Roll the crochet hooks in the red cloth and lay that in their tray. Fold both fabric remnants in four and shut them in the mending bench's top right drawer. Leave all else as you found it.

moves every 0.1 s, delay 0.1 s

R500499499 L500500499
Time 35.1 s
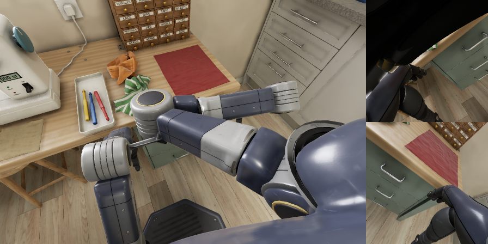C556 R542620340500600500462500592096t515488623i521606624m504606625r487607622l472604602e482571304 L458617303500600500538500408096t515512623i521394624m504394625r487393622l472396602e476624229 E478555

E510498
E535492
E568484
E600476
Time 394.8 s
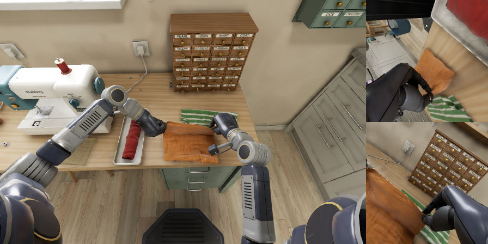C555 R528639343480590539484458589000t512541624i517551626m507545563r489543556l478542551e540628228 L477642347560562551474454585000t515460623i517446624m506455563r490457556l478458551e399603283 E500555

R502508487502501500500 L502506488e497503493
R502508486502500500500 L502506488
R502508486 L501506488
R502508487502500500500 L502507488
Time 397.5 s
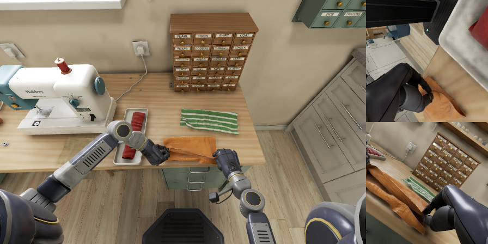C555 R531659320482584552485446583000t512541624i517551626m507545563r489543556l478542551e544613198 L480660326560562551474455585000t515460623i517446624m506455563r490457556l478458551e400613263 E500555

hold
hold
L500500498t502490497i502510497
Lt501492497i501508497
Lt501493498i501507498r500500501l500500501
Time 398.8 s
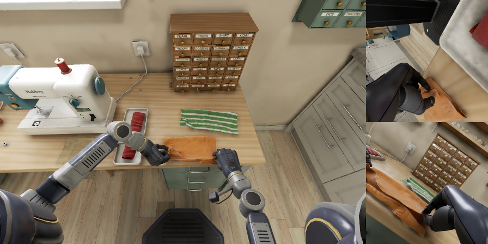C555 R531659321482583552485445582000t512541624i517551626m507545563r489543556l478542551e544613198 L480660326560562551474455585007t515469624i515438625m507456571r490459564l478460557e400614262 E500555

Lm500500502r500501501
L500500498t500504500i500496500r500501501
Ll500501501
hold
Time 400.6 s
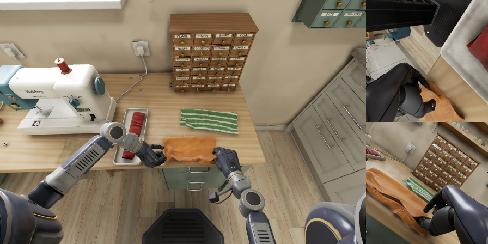C555 R531659321482583552485445582006t516532624i515562625m507543574r490542562l478540557e544613198 L475658324560562551474454585016t515475624i515432625m507457574r490460566l479461560e398613259 E500555

R501499499r500500502 L494494496
R502499498 L494494497
R503499497r500499501 L494494497
R503500497r500499501l501499501 L494493497
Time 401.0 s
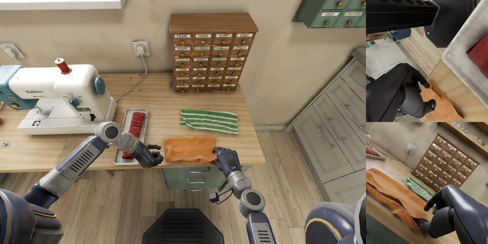C555 R532659321482583552485445582011t515528624i516565625m507543574r490541565l478540559e544613198 L473656322560562551474455585016t515475624i515432625m507457574r490460566l479461560e396612257 E500555

R504500497t500499500 L494492497e494494498
R504499497 L495492497
R504499498 L496492498
R505499498 L497493498
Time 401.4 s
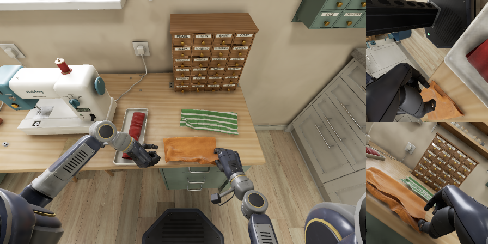C555 R533659320482583552485445582012t515528624i516566625m507543574r490540566l479539560e544612197 L470653322560562551474454585016t515475624i515432625m507457574r490460566l479461560e394610255 E500555

R505499498 L497493499
R505499497 L497492499
R506498497 L497492499
R507497498 L498492499
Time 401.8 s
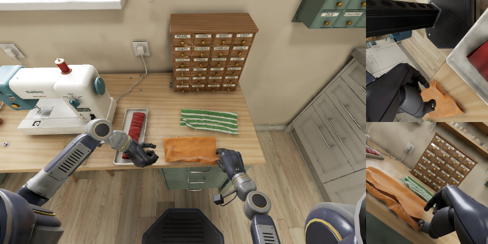C555 R535658319482583552485445582012t515527624i516566625m507543574r490540566l479539560e544612197 L468650321560562551474454585016t515475624i515432625m507457574r490460566l479461560e393609255 E500555

R507497498 L498493500
R508496498 L498493500
R508495498 L498492499
R509495498 L499492499
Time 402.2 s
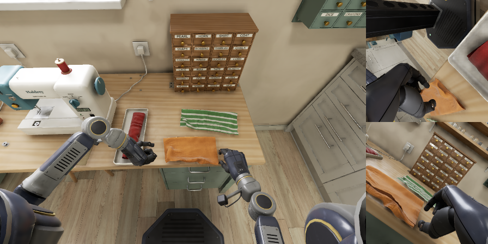C555 R538657318482583552485445582012t515527624i516566625m507543574r490540566l479539560e544611197 L467647321560562551474455585016t515475624i515432625m507457574r490460566l479461560e392608255 E500555

R510495498 L499492499
R509495498 L500493499
R508495498 L500494499
R506496499 L500495499
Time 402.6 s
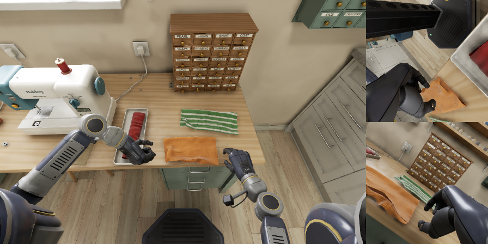C555 R542655318482583552485445582012t515527624i516566625m507543574r490540566l479539560e544611196 L467644321560562551474455585016t515475624i515432625m507457574r490460566l479461560e391607256 E500555

R505497499 L500496500
hold
hold
hold
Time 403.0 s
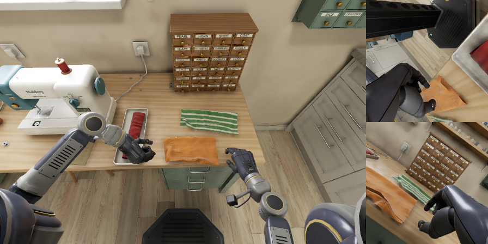C555 R544654318482583552485445582012t515527624i516566625m507543574r490540566l479539560e544611196 L466642322560562551474454585016t515475624i515432625m507457574r490460566l479461560e391607256 E500555

hold
hold
R501501499
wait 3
R500498502499499499500i500501501 L500498499499498499500
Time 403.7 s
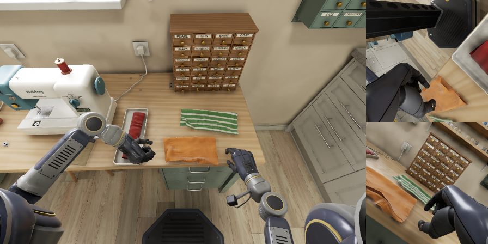C555 R544654318482583552485445582012t515527624i516566625m507543574r490540566l479539560e544611196 L466642321560562551474455585016t515475624i515432625m507457574r490460566l479461560e391607256 E500555

R500496505499497499500t500499500i500502501 L499497500497496498500
R501493509498496498500 L499496501495494497500
R500492512497494497500t500497500i500502500 L499495501494492496500
R500490515496493497500t500498500 L498494502493490495500
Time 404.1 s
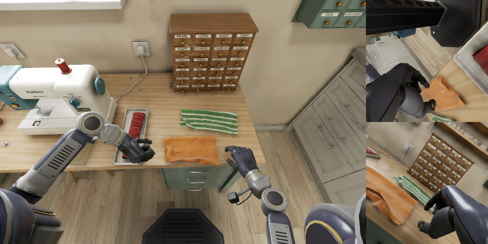C555 R544653320482585550481447583014t515527624i516567626m507543574r490540566l479539560e545613199 L466641322559562552468459586016t515475624i515432625m507457574r490460566l479461560e391607256 E500555

R501489516496492497500t500497500i500503500 L498493502491488493500
R501490517495492496500i499502500 L498493502490488493500
R500490517495492496500t500498500i499503500 L498493503491488494500
R500491516495492496500t500498500 L498493503491488494500
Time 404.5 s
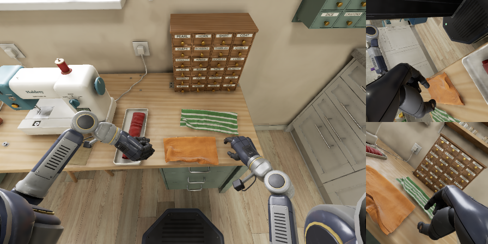C555 R544649327481589542469454583018t515524624i516570626m507543574r490540566l479539560e547621210 L465639323556564553451474583016t515475624i515432625m507457574r490460566l479461560e393609253 E500555

R500492516496492497500t500497500i500502500 L498494502491487493500e502503492
R500492516496492497500t500498500 L498494502491487493500e503504492
R500493516496492496500t500497500i500502500 L498494501491488493500e504505492
R500495517496492496500t500498500 L498494502491488494500e505505492
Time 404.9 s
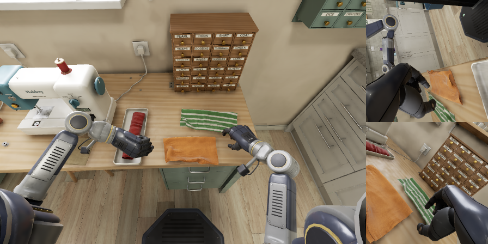C555 R543645334481592534457461581022t515521624i515572626m507543574r490540566l479539560e548628225 L464636324552566554434491575016t515475624i515432625m507457574r490460566l479461560e394611250 E500555

R499497517495492497500t500497500i500503500 L498495502491488494500e506505492
R499498517496491497500 L498495502492488493500e507506490
R498499516497490496500t500498500i500503500 L498495502492487493500e508506488
R498499517497490496500t500498500 L498495501493487493500e509506487
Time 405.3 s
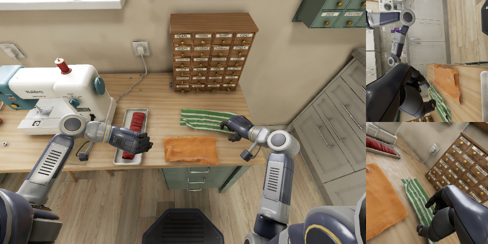C555 R543644341482595525445469577026t515518624i515575626m507543574r490540566l479539560e549631242 L462634326549568554421507561016t515475624i515432625m507457574r490460566l479461560e397613246 E500555

R496499518497491497500t500497500i500502500 L498496501493487493500
R495500518497491497500 L498496501493487493500
R494500518498490496500t500497500i500503500 L498496502493487494500
R494499518498490496500 L498496502492487494500
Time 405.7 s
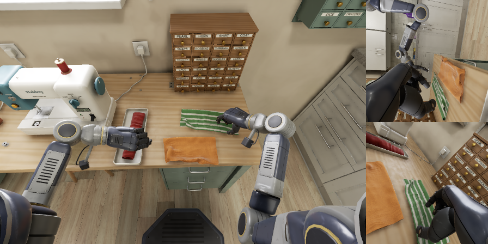C555 R541644349484597518432476570030t515516624i515577626m507543574r490540566l479539560e549630257 L461633327545569556412522543016t515475624i515432625m507457574r490460566l479461560e401616240 E500555

R494499517497490497500t500498500i500503500 L498496502492487493500
R494500517497491497500 L498496501493487493500
R493500517498491497500t500497500i500503500 L497496501493486493500
R493500515498490496500 L498496501493486493500e507502487
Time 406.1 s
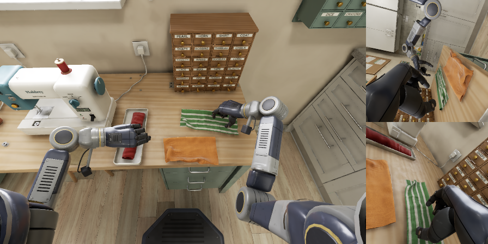C555 R539645357487599511422483560033t514514624i515580626m507543574r490540566l479539560e549627270 L460631328541572556409535522016t515475624i515432625m507457574r490460566l479461560e406619234 E500555

R493500514498490496500t501497500i500503500 L498496501493487494500e491492488
R494500513497491497500 L497496501493487494500e472478488
R494501511497491497500t500498500 L497497501493487493500e465471489
R495501509498491497500 L497497500493487493500e467470491
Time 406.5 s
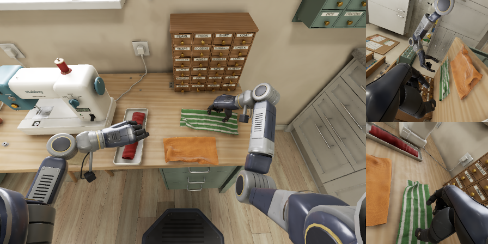C555 R536645363491599506413490548038t515511624i515584626m507543574r490540566l479539560e550622281 L458630329537574556411545498016t515475624i515432625m507457574r490460566l479461560e402615229 E500555

R496501508499492498500t500498500i500501500 L498497500494486493500e473471493
R496502506500493498500t500499500 L498497500495486493500e478473494
R497503505500494498500t500499500i500501500 L497498500495486493500e482476496
R497503506500495499500 L497497500495486493500e485480497
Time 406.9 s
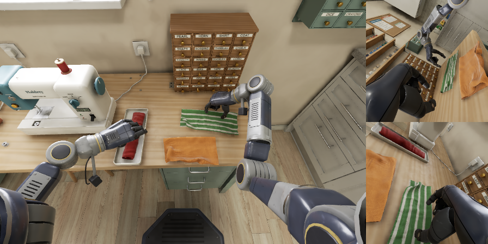C555 R534646367495600503407494537040t515509625i515584626m507543574r490540566l479539560e551618288 L457629329533576556419553476016t515475624i515432625m507457574r490460566l479461560e390602225 E500555

R497504506500495499500t500499500i500501500 L497497500495485493500e488482497
R497506505500494499500 L498497500495485493500
R497507505500494499500t500499500i500501500 L498497500495486493500
R497507505500494499500 L498498501495486493500
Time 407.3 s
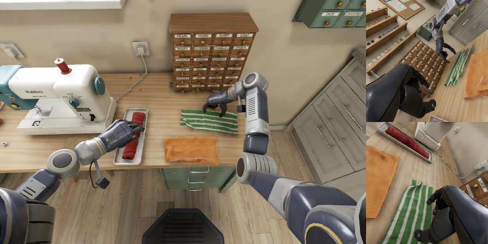C555 R532648370497600502404496529041t515508625i515585626m507543574r490540566l479539560e551615292 L456628330529577556433558455016t515475624i515432625m507457574r490460566l479461560e385594224 E500555

R498507504500494499500t500499500i500501500 L498498501495486493500
R498508503500494498500 L498497500495486493500
R498508502500495498500t500499500i500501500 L497497500495486494500e482472525
R498507501500495499500 L497498500495487495500
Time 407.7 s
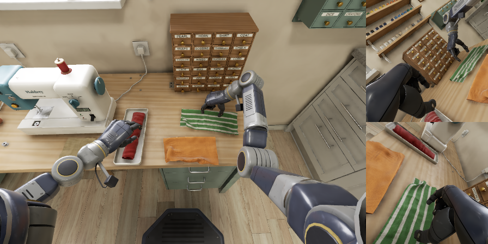C555 R531652372499600501402498520043t515507625i515586626m507543574r490540566l479539560e551613295 L454627330526579556451560437016t515475624i515432625m507457574r490460566l479461560e378584229 E500555

R499506500500495500500 L498499499496489495500
R499505500500497500500 L499499499498492496500
R500503500500498499500 L499499499498494498500
R500501499 L500499499499497499500
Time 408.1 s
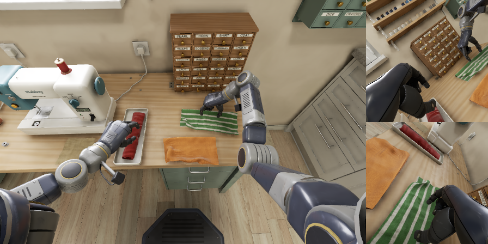C555 R530655373499600501401499513043t515507625i515587626m507543574r490540566l479539560e552611297 L453627330523581555467559427016t515475624i515432625m507457574r490460566l479461560e375579235 E500555

R500500499
hold
hold
R501501499
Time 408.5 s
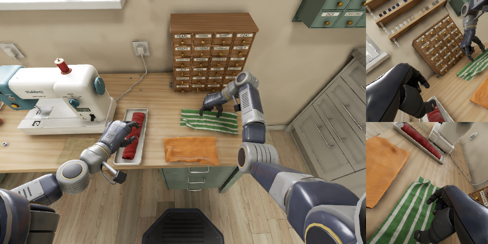C555 R530655373500600500401500512043t515507625i515587626m507543574r490540566l479539560e552611298 L453627330522581554469559425016t515475624i515432625m507457574r490460566l479461560e374579236 E500555

R501502499
R500504499
R500506498
R500508498
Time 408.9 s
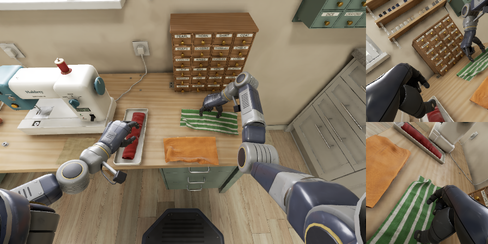C555 R530657373500600500401500512043t515507625i515587626m507543574r490540566l479539560e551611298 L453627330522581554469559425016t515475624i515432625m507457574r490460566l479461560e374579236 E500555

R500509498
R500508499500500501500
R500506499
R501504499500500500500
